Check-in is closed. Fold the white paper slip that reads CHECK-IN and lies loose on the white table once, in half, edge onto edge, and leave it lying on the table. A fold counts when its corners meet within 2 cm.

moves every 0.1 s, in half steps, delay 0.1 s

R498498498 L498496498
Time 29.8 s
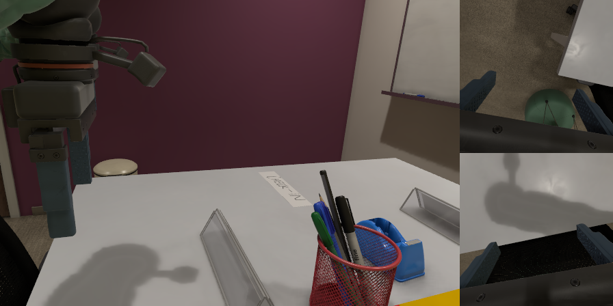C518 R458541326500600499527499404110e420501206 L417540438500600500527500404110e310503504

L514496495500500498500
L541498490
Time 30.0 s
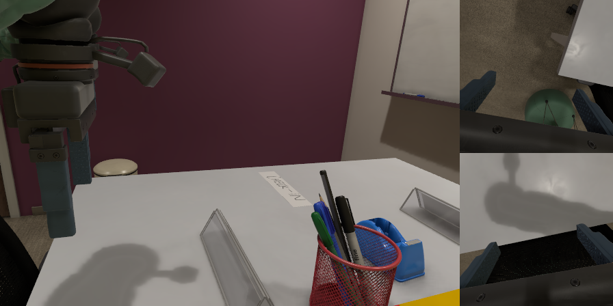C518 R458541326500600499527499404110e420501206 L417539438500600500527500404110e310503504

L572498482502500496500
L592500478503500494500
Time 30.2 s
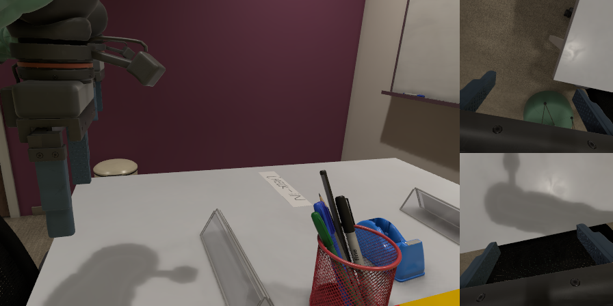C518 R458541326500600499527499404110e420501206 L423540437501600500527500404110e314503502

L604500477503500492500e588496456
R498496498 L604500477503498490500
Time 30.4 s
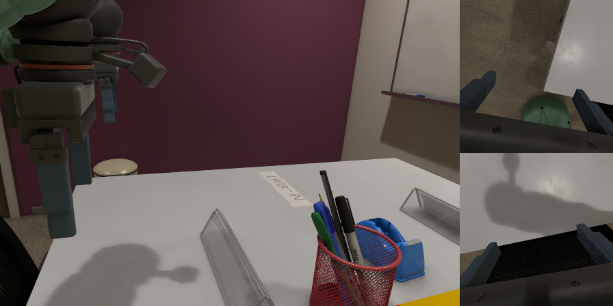C518 R459541326500600499527499404110e420501207 L434540435503600501527500404110e322503499

L604498477503498490500
L604502477503500492500
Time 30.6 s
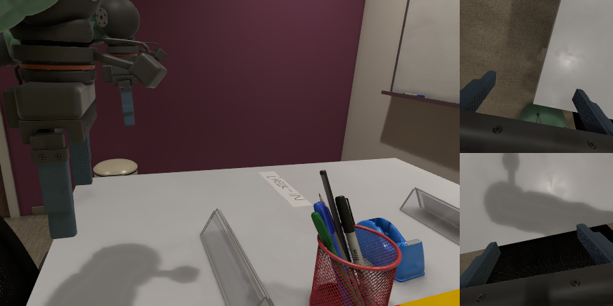C518 R459541326500600499527499404110e420502207 L445541433506600502528500404110e330502494

L606504477503500490500e585504441
L606506477503500490500e584500437
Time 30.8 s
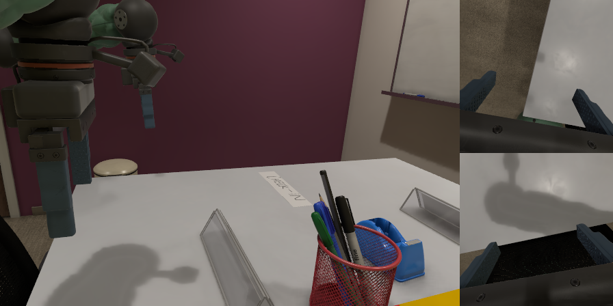C518 R458541326500600499527499404110e420501206 L457541430508600502527500404110e339502489

L604506479503500490500
L604510477503500490500
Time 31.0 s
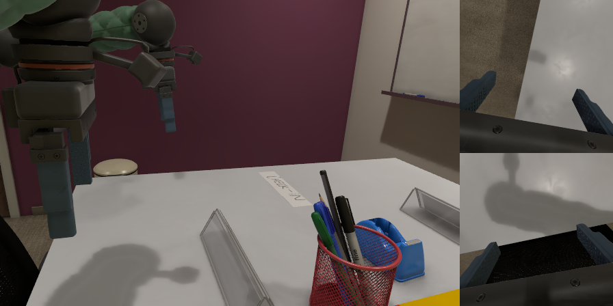C518 R459541325500600499527499404110e420501206 L468542428511599503528500404110e347501483

L602512479503498490500
L602514479503498492500e579512419
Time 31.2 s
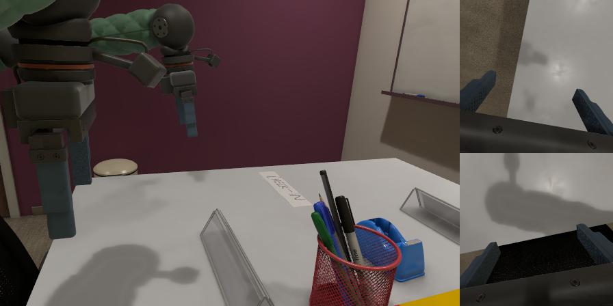C518 R459541325500600499527499404110e420501206 L480544426514599504528500404110e355502476

L602518481503500492500e576510414
L602522479503500490500
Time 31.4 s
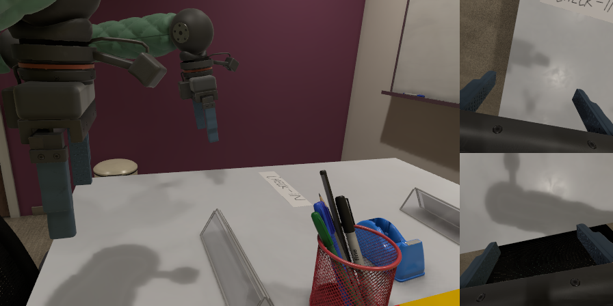C518 R459541325500600499527499404110e420501206 L491546423516599505528500404110e362503469

L602528479503500490500
L600530481503500490500
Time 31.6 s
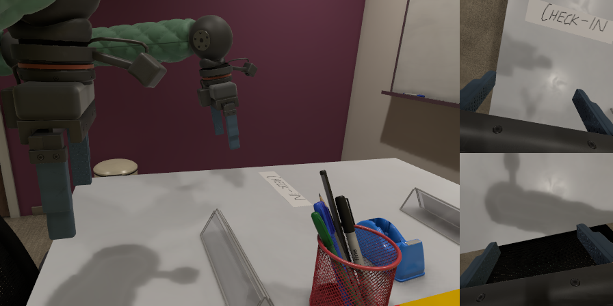C518 R459541325500600499527499404110e420501206 L502549421519598506528500404110e369503460

L596536482503500490500
L594542482503498490500e572528372
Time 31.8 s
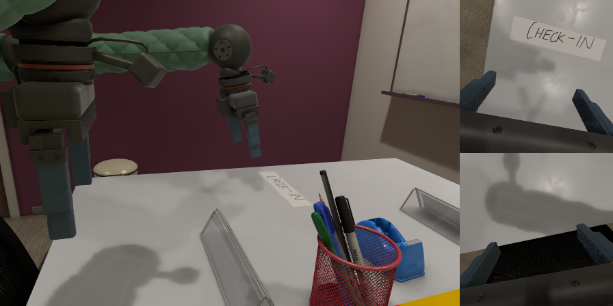C518 R459541325500600499527499404110e420501206 L513553419521598506528500404110e377505451

L580542485503498492500e561526373
L557530489503500492500
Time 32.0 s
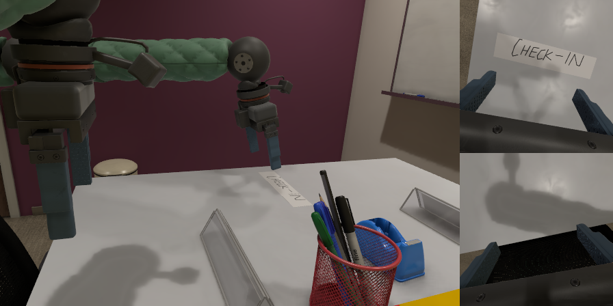C518 R459541325500600499527499404110e420501206 L524558417524597507529500404110e383508439

L528518496
L510510501
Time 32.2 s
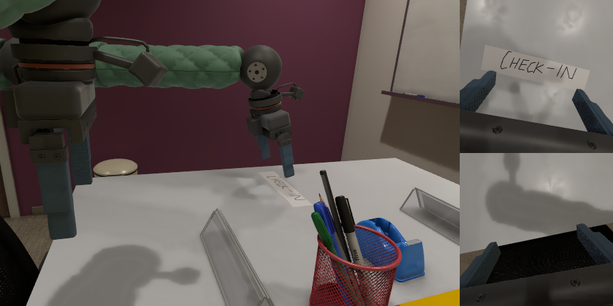C518 R459541325500600499527499404110e420500206 L529561416525596508529500404110e388509430

hold
R498496502 L496494502
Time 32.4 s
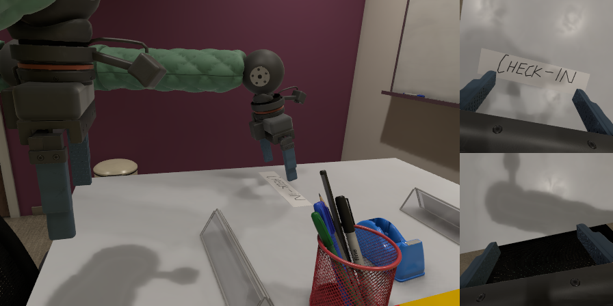C518 R459541325500600499527499404110e420500206 L530562416526596508529500404110e389510428

hold
L502512504500500498500
